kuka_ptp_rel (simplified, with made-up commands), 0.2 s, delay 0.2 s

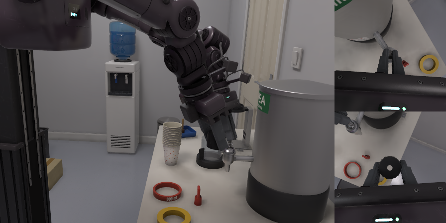R joints 91 58 -110 102 -46 -7 -82, 554 -223 247, 36 24 -90, 55 -84 0, 40. L joints 66 8 -77 63 -61 -32 -83, 602 -61 205, 34 -21 -92, -54 -84 0, 6. Torso joints 900. Base. Camera 529 -835 475, -14 96 -26, 99 15 3

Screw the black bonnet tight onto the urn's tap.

R: GRIP(30.0)
L: PTP_REL {A1 0.08, A2 -0.21, A3 0.03, A4 -0.29, A5 -0.24, A6 0.04, A7 0.04}
L: GRIP(30.5)
